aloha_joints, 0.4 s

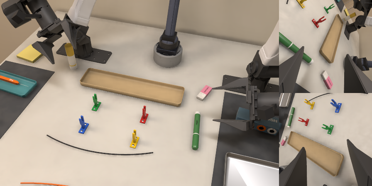R joints -44 -32 145 83 40 106, 240 -254 143, 40 67 -62, 50 -73 -47, 75. L joints -17 7 139 74 29 91, 268 187 108, -4 -93 -37, -72 -23 66, 75. Camera 742 140 604, -66 -22 -72, -31 95 -1
[-0.303, 0.129, 2.422, 1.292, 0.505, 1.591, 1.00, -0.762, -0.564, 2.526, 1.456, 0.701, 1.854, 1.00]

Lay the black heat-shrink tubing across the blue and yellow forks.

[-0.303, 0.129, 2.422, 1.292, 0.505, 1.591, 1.00, -0.428, -0.398, 2.398, 1.221, 0.763, 1.713, 1.00]
